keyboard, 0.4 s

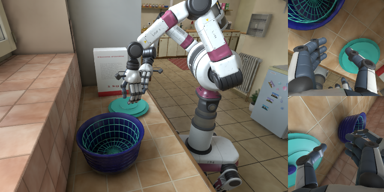R 4 383 825, -14 66 -73, -12 -75 -65, 47, tips 0 -33 145, 23 31 147, 0 31 147, -23 31 147. L -66 387 723, -12 98 -12, -67 1 74, 47, tips 0 33 145, 23 -32 147, 0 -32 147, -23 -32 147. Camera 567, 1 46 89, 100 -2 0

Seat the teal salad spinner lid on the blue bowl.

R> d50 r8 w76 x1 L> a1 f22 w74 e24 l4
